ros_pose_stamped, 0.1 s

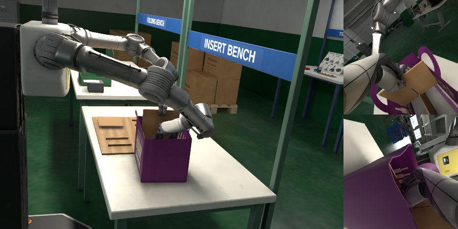R 531 -181 128, -15 49 -86, -99 -5 14, 0, tips 17 42 134, 26 58 135, 7 57 135, -11 47 60. L 537 -118 255, 0 -19 -98, 12 98 -18, 0, tips 17 -42 134, 26 -58 135, 7 -57 135, -11 -47 60. Base. Camera 151 -1503 689, 28 91 -29, 96 -27 10
right_pose: {position: {x: 0.5309, y: -0.1815, z: 0.1278}, orientation: {x: -0.686, y: 0.677, z: 0.234, w: 0.129}}
right_gripper: {position: 0.0000}
right_thumb: {thumb_x: 0.0172, thumb_y: 0.0424, thumb_z: 0.1338}
right_index: {index_x: 0.0258, index_y: 0.0578, index_z: 0.1353}
right_middle: {middle_x: 0.0070, middle_y: 0.0574, middle_z: 0.1351}
right_ring: {ring_x: -0.0107, ring_y: 0.0469, ring_z: 0.0600}
left_pose: {position: {x: 0.5373, y: -0.1179, z: 0.2549}, orientation: {x: 0.058, y: 0.994, z: -0.093, w: 0.007}}
left_gripper: {position: 0.0000}
left_thumb: {thumb_x: 0.0172, thumb_y: -0.0424, thumb_z: 0.1338}
left_index: {index_x: 0.0256, index_y: -0.0582, index_z: 0.1346}
left_middle: {middle_x: 0.0075, middle_y: -0.0573, middle_z: 0.1348}
left_ring: {ring_x: -0.0108, ring_y: -0.0465, ring_z: 0.0604}
base: {forward: 0.0000, left: 0.0000, turn_left: 0.000}

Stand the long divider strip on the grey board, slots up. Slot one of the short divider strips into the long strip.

right_pose: {position: {x: 0.5308, y: -0.1816, z: 0.1277}, orientation: {x: -0.686, y: 0.677, z: 0.234, w: 0.129}}
right_thumb: {thumb_x: 0.0103, thumb_y: 0.0606, thumb_z: 0.1269}
right_index: {index_x: 0.0245, index_y: 0.0512, index_z: 0.1331}
right_middle: {middle_x: 0.0059, middle_y: 0.0505, middle_z: 0.1314}
right_ring: {ring_x: -0.0107, ring_y: 0.0463, ring_z: 0.0602}
left_pose: {position: {x: 0.5370, y: -0.1186, z: 0.2278}, orientation: {x: 0.058, y: 0.994, z: -0.093, w: 0.008}}
left_thumb: {thumb_x: 0.0152, thumb_y: -0.0614, thumb_z: 0.1258}
left_index: {index_x: 0.0238, index_y: -0.0522, index_z: 0.1322}
left_middle: {middle_x: 0.0063, middle_y: -0.0503, middle_z: 0.1315}
left_ring: {ring_x: -0.0108, ring_y: -0.0459, ring_z: 0.0605}
